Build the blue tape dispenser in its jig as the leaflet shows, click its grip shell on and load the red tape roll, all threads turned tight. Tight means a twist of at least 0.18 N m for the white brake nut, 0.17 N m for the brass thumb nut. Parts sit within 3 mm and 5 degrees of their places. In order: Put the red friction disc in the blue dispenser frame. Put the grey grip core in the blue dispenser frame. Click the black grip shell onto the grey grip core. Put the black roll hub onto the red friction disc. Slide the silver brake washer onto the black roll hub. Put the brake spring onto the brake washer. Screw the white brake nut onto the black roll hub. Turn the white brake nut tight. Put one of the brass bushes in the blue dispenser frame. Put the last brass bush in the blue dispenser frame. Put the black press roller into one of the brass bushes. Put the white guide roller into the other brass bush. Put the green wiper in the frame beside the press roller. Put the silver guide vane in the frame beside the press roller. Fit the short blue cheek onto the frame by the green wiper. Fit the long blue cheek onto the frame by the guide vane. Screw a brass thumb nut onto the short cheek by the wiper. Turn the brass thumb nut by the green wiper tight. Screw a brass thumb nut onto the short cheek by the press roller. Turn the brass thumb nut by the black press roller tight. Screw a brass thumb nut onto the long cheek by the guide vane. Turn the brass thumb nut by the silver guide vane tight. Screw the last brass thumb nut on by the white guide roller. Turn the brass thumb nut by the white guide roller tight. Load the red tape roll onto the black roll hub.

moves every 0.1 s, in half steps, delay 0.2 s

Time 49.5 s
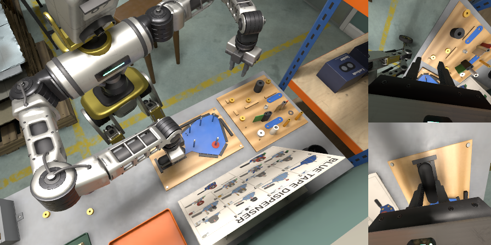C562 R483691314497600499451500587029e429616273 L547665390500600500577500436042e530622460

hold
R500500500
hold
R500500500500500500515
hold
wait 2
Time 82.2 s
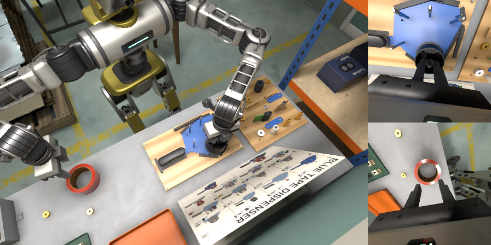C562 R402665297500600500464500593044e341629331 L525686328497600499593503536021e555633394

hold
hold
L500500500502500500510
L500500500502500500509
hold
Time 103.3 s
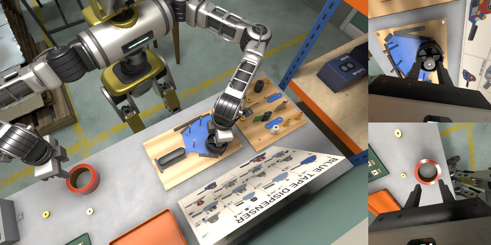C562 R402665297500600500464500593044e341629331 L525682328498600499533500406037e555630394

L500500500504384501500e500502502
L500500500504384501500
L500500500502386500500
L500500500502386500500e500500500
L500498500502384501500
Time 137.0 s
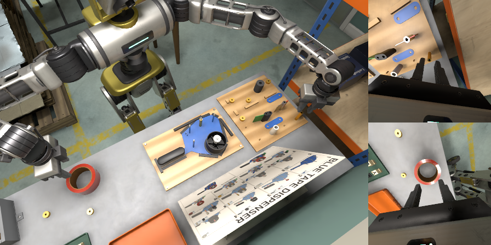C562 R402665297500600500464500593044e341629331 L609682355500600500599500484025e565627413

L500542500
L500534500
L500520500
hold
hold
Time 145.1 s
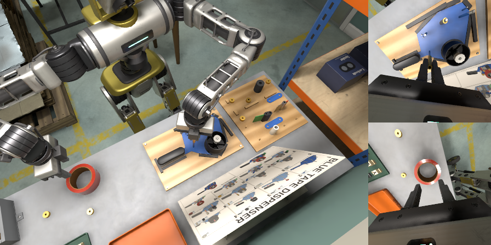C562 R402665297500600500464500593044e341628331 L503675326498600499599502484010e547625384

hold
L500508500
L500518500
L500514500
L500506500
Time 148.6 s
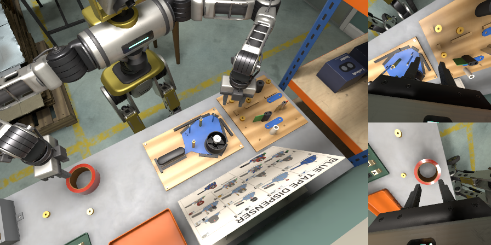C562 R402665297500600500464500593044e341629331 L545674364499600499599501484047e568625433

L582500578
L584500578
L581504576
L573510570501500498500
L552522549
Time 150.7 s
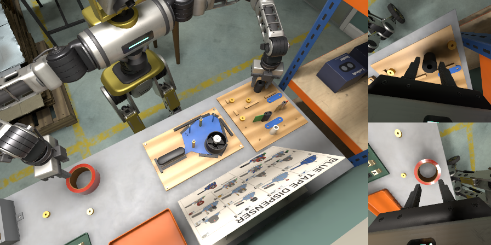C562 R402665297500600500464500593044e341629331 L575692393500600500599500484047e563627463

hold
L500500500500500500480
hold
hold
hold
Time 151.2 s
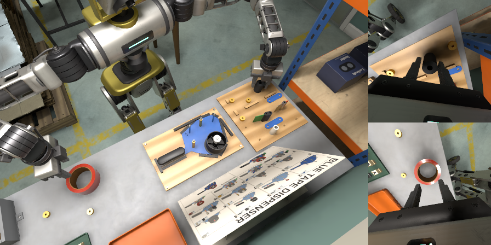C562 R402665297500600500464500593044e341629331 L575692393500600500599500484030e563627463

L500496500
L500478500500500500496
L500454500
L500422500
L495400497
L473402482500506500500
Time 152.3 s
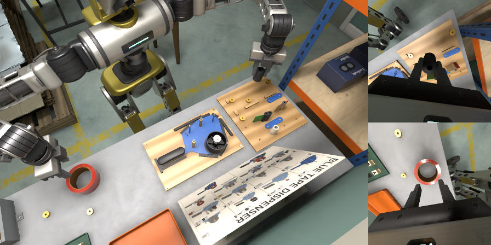C562 R402665297500600500464500593044e341629331 L562665384500600500597500474031e566622453

L402500432499526502500
L403500434499526502500
L403500434499526502500
L403500434499524502500e483490391
L405500433499522502500
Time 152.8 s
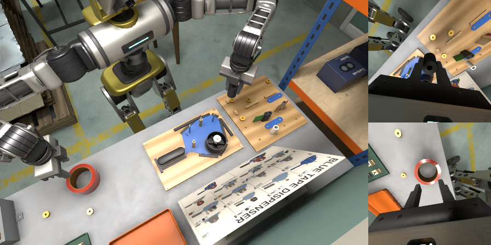C562 R402665297500600500464500593044e341629331 L534665365499600500587501451031e567621426

L412502438499518502500
L435514455500512500500
L460524473500508500500
L483524488
L495520497
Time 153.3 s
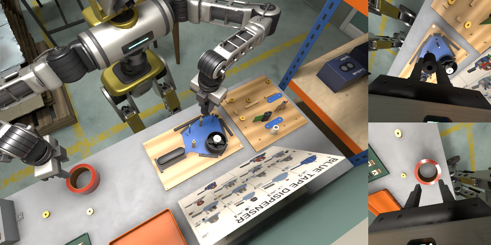C562 R402665297500600500464500593044e341629330 L512667350498600500578501437031e560621402

L500516500
L502510500
hold
hold
L500500502
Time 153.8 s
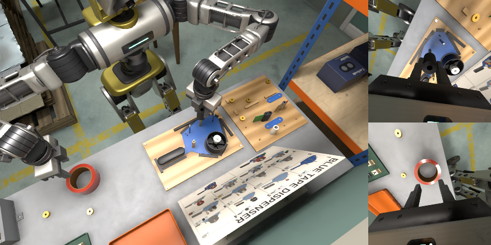C562 R402665297500600500464500593044e341629330 L511671349498600500577501437031e560623402

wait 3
L500502500
L500506500
L500510500
L500512500
L500512500
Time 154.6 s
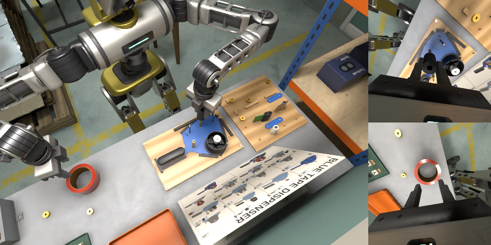C562 R402665297500600500464500593044e341629330 L511673349498600500577501437031e560624402

L500510500
L500510500
L500510500
L500510500
L500508500
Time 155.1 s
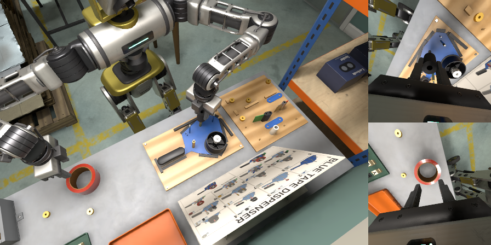C562 R402665297500600500464500593044e341629330 L511676349498600500577501437031e560625402

L500508500
L500508500
hold
L498502500
hold
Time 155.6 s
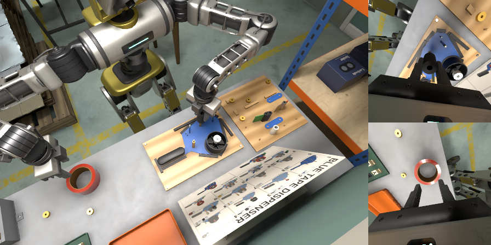C562 R402665297500600500464500593044e341629330 L511678349498600500577501437031e560626402

L500500500
hold
L500510500
L500524500
L500538500e500512502
L500546498
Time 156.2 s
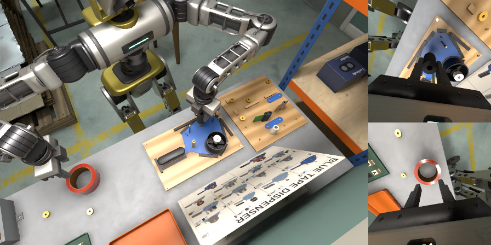C562 R402665297500600500464500593044e341629330 L511681349498600500577502437031e560628402

L498542500
L498530500
L500514500
L500504500
hold
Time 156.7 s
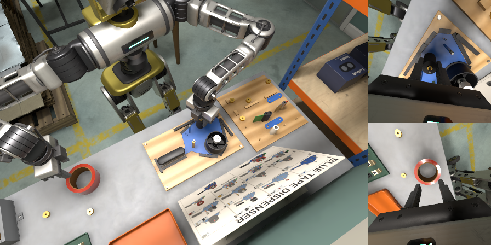C562 R402665297500600500464500593044e341629331 L510690349498600500577502437031e560632402

hold
L500500500500500498511
hold
hold
hold
L500498500
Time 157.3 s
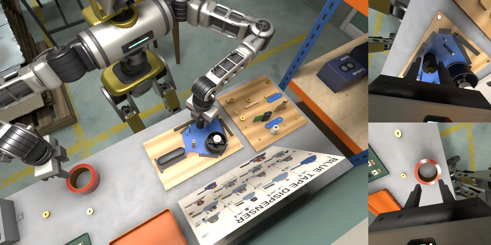C562 R402665297500600500464500593044e341629331 L510690349499600499577501437042e560632402

L500482500
L500462500
L504432499
L508410498
L538416495
L574438492
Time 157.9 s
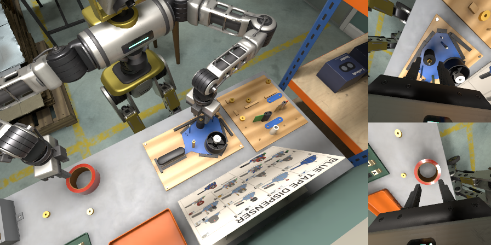C562 R402665297500600500464500593044e341629331 L511676349499600499577500437042e560625402

L598466490
L608488487e514490540
L614500486
L614500486
L614500488500500498500
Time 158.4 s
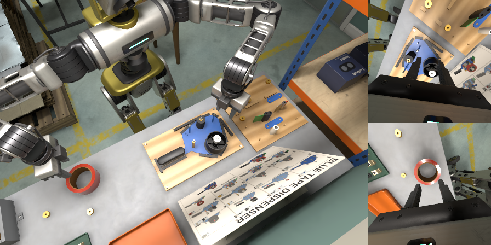C562 R402665297500600500464500593044e341630330 L537667345498600500577501437042e564621412

L614502488
L612502486
L612504486
L600524487e496504483
L582550490499500496500e496514483
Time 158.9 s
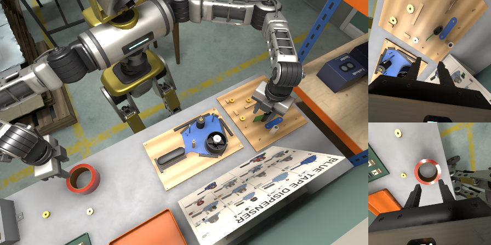C562 R402665297500600500464500593044e341630330 L566667342498600500577501437042e565622414

L550560494e497520486
L519554495e499520494
L503540497500500498500
L500530498
L498520499
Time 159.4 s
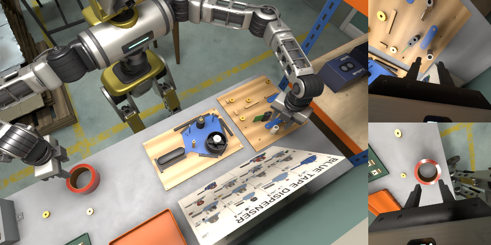C562 R402665297500600500464500593044e341629331 L581680340500600500577500437042e564626411

L500510500
L500504500
hold
hold
L500500500500500500491
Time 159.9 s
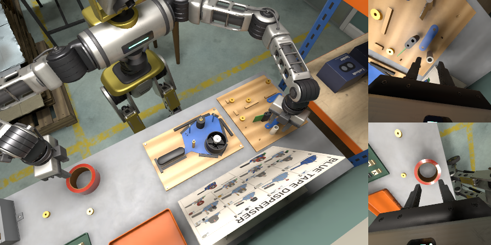C562 R402665297500600500464500593044e341629331 L581683340500600499577500437042e564627411

hold
hold
L500516500
L500534502
L502540501502500500500
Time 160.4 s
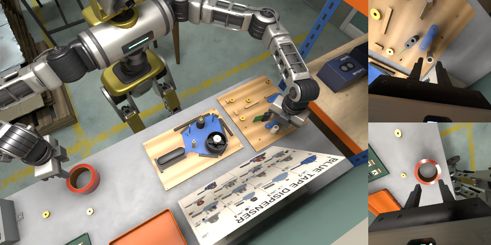C562 R402665297500600500464500593044e341629331 L581684340500600499577500437033e564628411

L502536500
L498522499
L500508500
hold
L500500500
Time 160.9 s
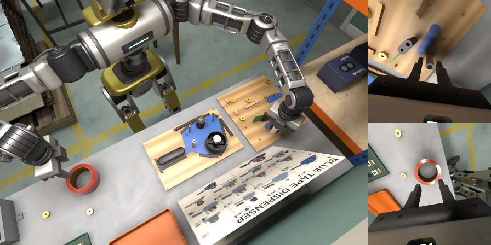C562 R402665297500600500464500593044e341629331 L581692340500600500577500437033e563631410

L500500500500500500480
hold
hold
hold
L500498500
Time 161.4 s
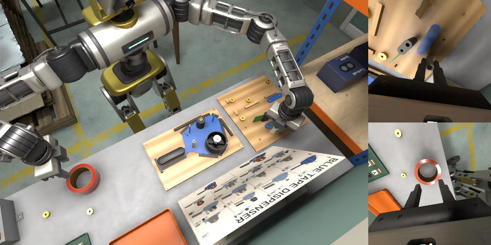C562 R402665297500600500464500593044e341629331 L581692341500600500577500437018e563631410

L500480500500500500495
L500458500
L500426498
L496400499
L472400495e499450496
L442414490500500502500
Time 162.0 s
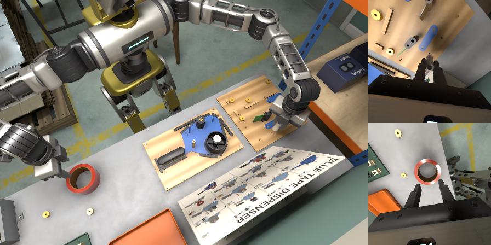C562 R402665297500600500464500593044e341629331 L581676340500600500577500437018e564625410

L413446483
L393480477
L383498478
L381502478500500502500e486496470
Re500500500 L383502476
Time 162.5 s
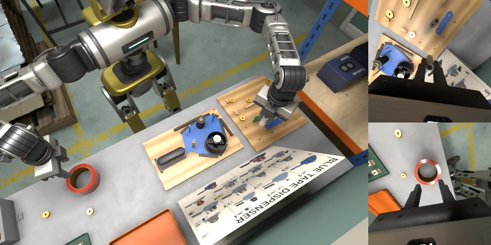C562 R402665297500600500464500593044e341629331 L560664336500600500577500437018e563620408

L383500476
L381498476499500502500
L383502478
L385502477499500502500
L389502478
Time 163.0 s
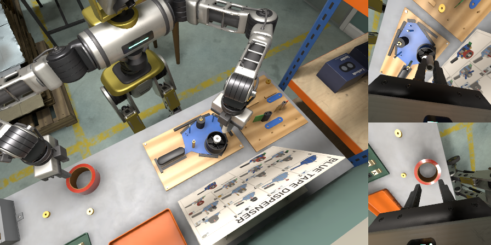C562 R402665297500600500464500593044e341629331 L527664330499600500577500437018e557618397

L414510485500500502500
L446520489
L474526494
L491524498
L500516500
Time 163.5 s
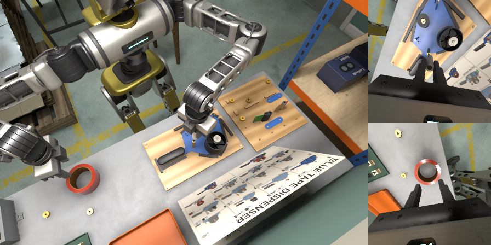C562 R402665297500600500464500593044e341629331 L503668326498600500577501437018e547621384

L502510501
hold
hold
L500500500
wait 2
L500502500
L500506500
L500508500
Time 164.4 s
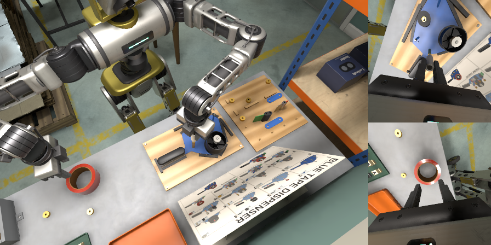C562 R402665297500600500464500593044e341629331 L503671326498600500577501437018e547622384

L500510500
L500512500
L500512500
L500510500
L500510500
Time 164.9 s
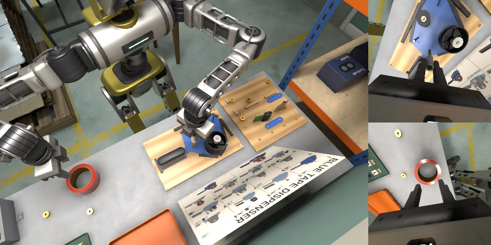C562 R402665297500600500464500593044e341629331 L503673326498600500577501437018e547624384

L500512500
L500510500
L500508500
L500508500
L500508500
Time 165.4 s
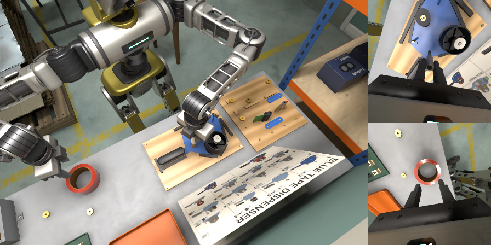C562 R402665297500600500464500593044e341629331 L503676326498600500577501437018e547625384

hold
hold
L498502500
L498514500
L500528498e497504497
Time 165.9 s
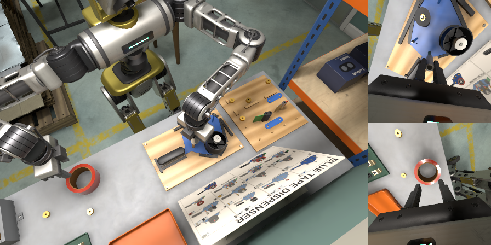C562 R402665297500600500464500593044e341629331 L503678326498600500577501437018e547626384

L500540498e498514499
L500544500e498522499
L500538502
L500526500
L500514500
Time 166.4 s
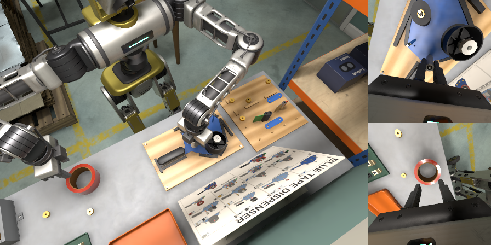C562 R402665297500600500464500593044e341629331 L503688326498600500577502437018e547630384

hold
L500500500
hold
L500498500500500500512
hold
hold
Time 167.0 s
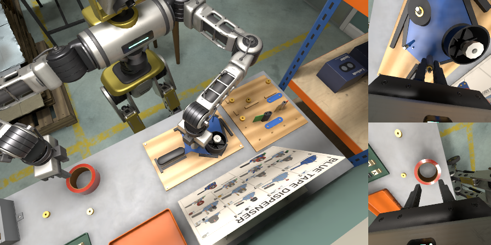C562 R402665297500600500464500593044e341629331 L503689326498600500577501437018e547631384

hold
L500496500
L500478500
L500452500
L505420503
L518400508500504500500
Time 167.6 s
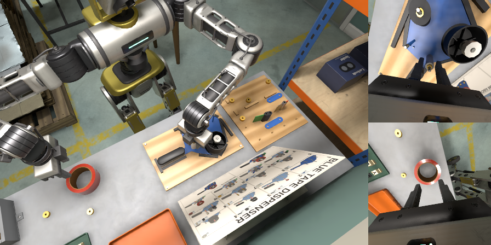C562 R402665297500600500464500593044e341629331 L503686326498600500577501437030e547628384

L553418522500512498500
L587452536501518498500e546472559
L606480543502522500500
L610494544500526500500
L613500546500528500500
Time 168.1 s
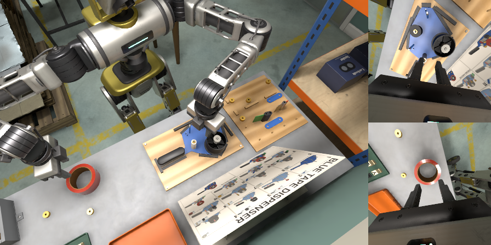C562 R402665297500600500464500593044e341628331 L517666331499600500571501429030e556620395

L615502547502528500500
L613502548501530498500
L613500546500530498500e522498571
L613500546500528498500e516494564
L610504544500528498500
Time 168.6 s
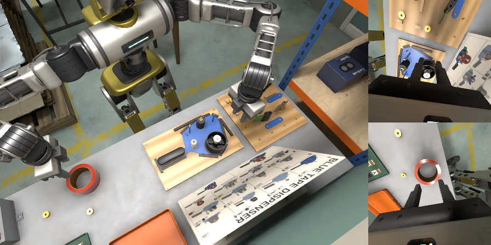C562 R402665297500600500464500593044e341629331 L549666344499600500549501413030e565621416

L601526541500526498500
L583550535500522500500
L549558521500516500500
L518552506500508498500
L502540500501504498500
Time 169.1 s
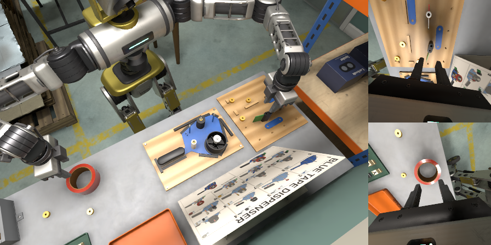C562 R402665297500600500464500593044e341630330 L575674355499600500527500404030e568625427

L500528500
L500516500
L500508500
hold
hold
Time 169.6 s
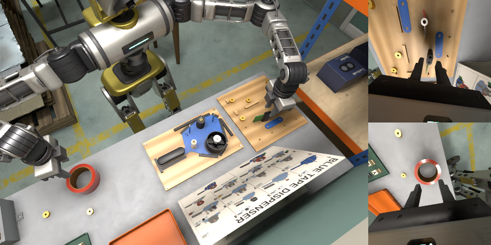C562 R402665297500600500464500593044e341630330 L576682355500600500524500403030e568628427

hold
L498520499
L498540499
L500544500e499510502
L500536500
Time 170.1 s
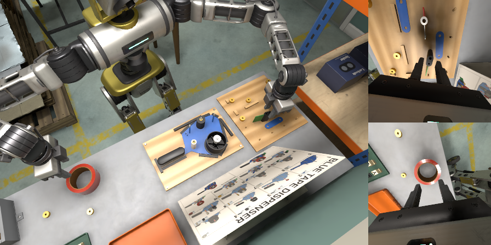C562 R402665297500600500464500593044e341630330 L576686355500600500524500403030e568630427

L500520500
L500508500
hold
hold
L500500500498500500480
hold
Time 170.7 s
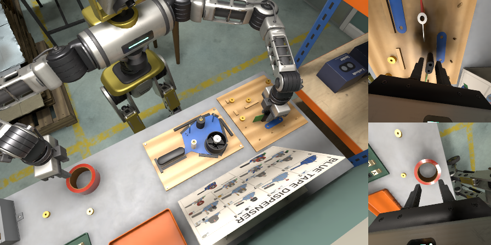C562 R402665297500600500464500593044e341629331 L576692355500600500524500403030e567631427

hold
hold
L500488500
L500468500500498500494
L500442500
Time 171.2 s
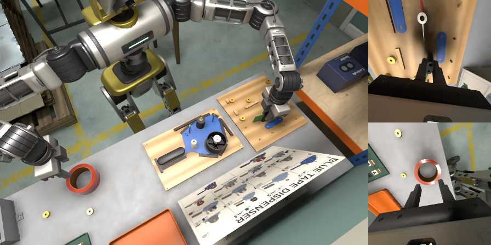C562 R402665297500600500464500593044e341629331 L576691355500600500524500403015e567631427

L500414500
L487402499502514500500
L465406501502538500500
L444430500500560500500e500470498
Re500502500 L430466499498576500500e500482498
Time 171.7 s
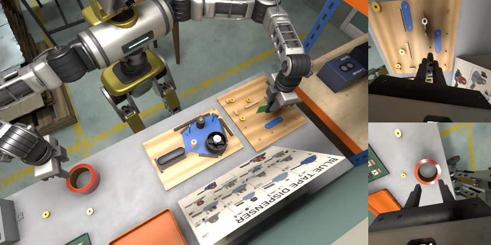C562 R402665297500600500464500593044e341629331 L573668355500600500512500401015e568623427

L423490499500584500500e499492496
L424500501500588500500
L428498500498588500500
L430500499499588502500
L429500497500588502500
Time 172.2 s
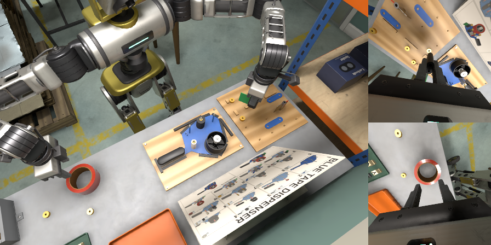C562 R402665297500600500464500593044e341629331 L552664355500600499437499422015e567621426

L428502500500588500500e497500478
L423502499498588500500e496498476
L419502500499586502500e494502468
Re500502500 L428508500500572502500e491504465
L448518499500550500500e493506473
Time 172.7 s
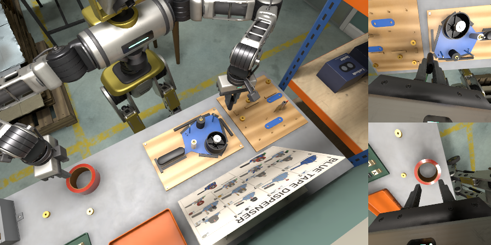C562 R402665297500600500464500593044e341629331 L534664355499600498401499488015e567621421

L469522500500528500500
L488522501
L498520500
L502514500
hold
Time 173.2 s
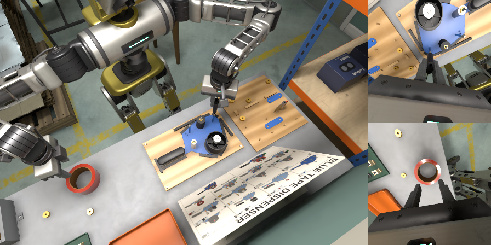C562 R402665297500600500464500593044e341629331 L524670355498600499402498521015e565624415

hold
L500500500
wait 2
L500502500
L500506500502500501500
L500508502
L500510500
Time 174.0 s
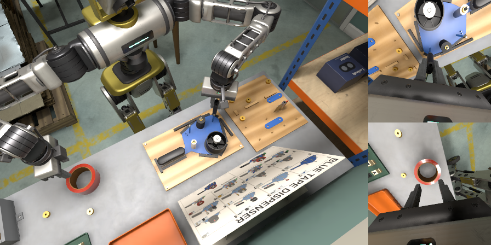C562 R402665297500600500464500593044e341629331 L524671355498600500402498521015e565625415

L500510500
L500508500
L500508500
L500508500
L500506500
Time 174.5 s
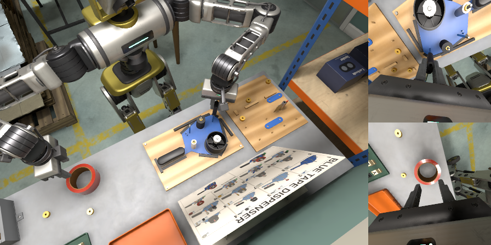C562 R402665297500600500464500593044e341629331 L524673355498600500402498521015e565626415

hold
hold
hold
L500518500
L500538500
L498552500
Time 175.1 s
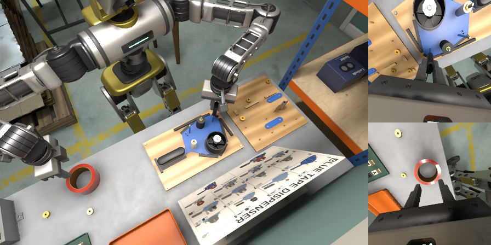C562 R402665297500600500464500593044e341629331 L524675355498600500402498521015e565627415

L498556500
L498548500
L500534500
L500518500
hold
